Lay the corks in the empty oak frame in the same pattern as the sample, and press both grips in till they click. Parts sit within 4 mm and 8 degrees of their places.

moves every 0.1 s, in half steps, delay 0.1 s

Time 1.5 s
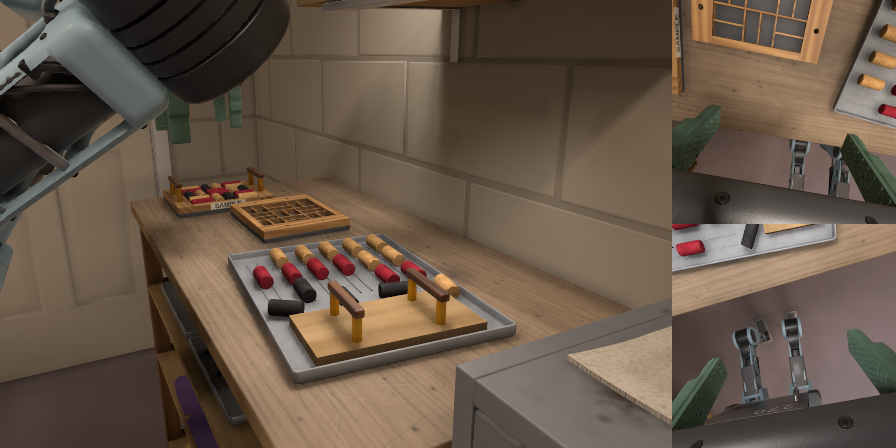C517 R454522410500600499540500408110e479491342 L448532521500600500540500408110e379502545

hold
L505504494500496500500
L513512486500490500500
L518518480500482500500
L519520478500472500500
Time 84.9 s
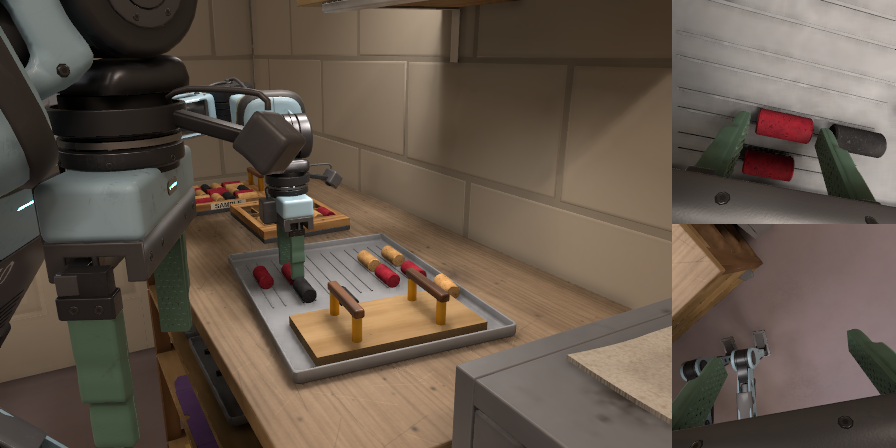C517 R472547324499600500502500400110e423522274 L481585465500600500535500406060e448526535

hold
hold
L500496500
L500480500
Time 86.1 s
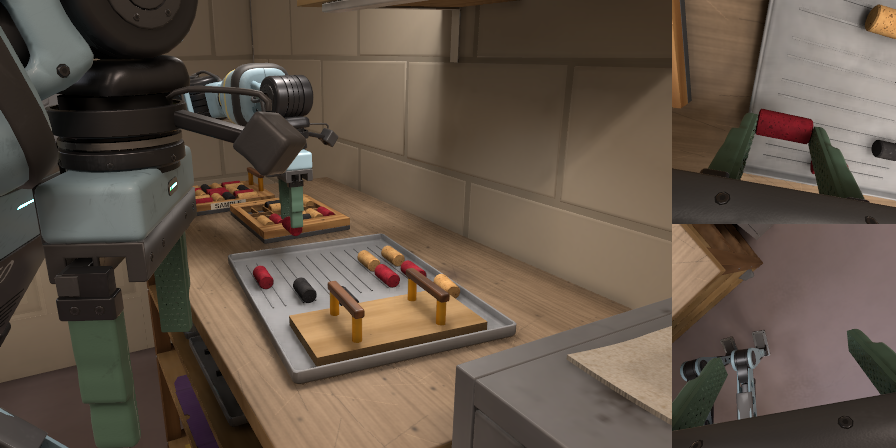C517 R472547324499600500502500400110e423521274 L479572492500600499537499407048e430524548

L494500609e428508532
L494500609501496498500
L494500609
L494500609502496501500
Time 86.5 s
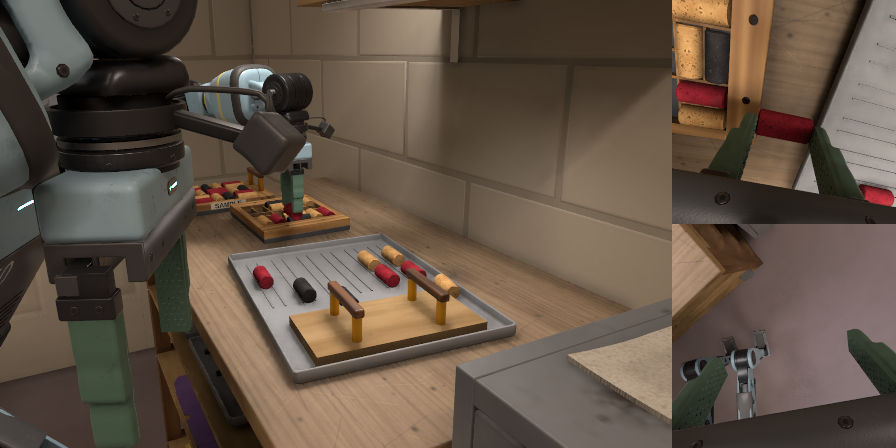C517 R472547324499600500502500400110e423522274 L478572518500600499540499408048e411527557

L494500609502496501500
L494500609503496500500
L494500609501496498500
L494502609
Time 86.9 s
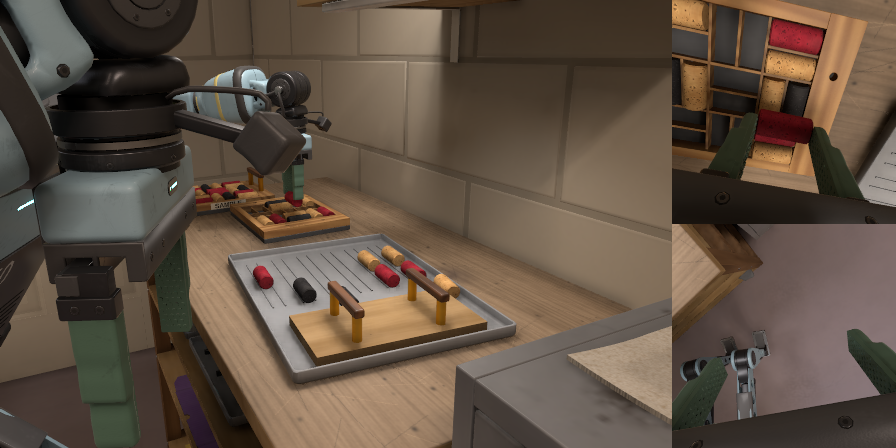C517 R472547324499600500502500400110e423522274 L476572542500600500542500409048e402530559

L494502604502496501500
L494504594
L496508578
L498510555
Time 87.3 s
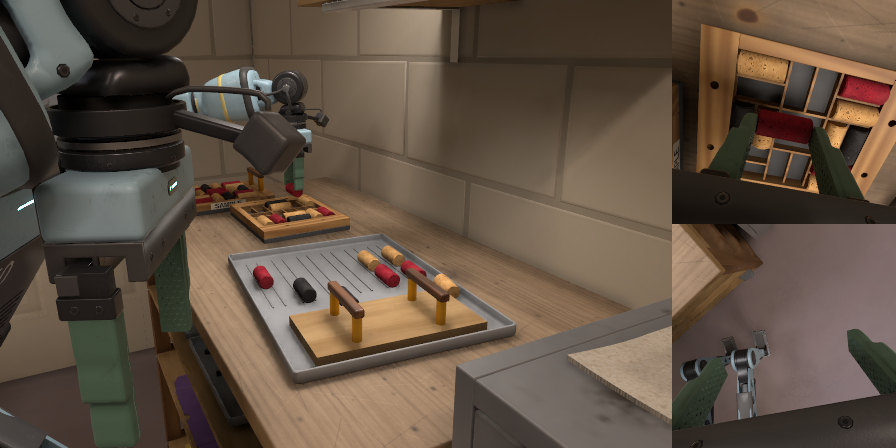C517 R472547324499600500502500400110e423522274 L475573560499600499544500410048e399531559

L500510534
L500506517
hold
hold
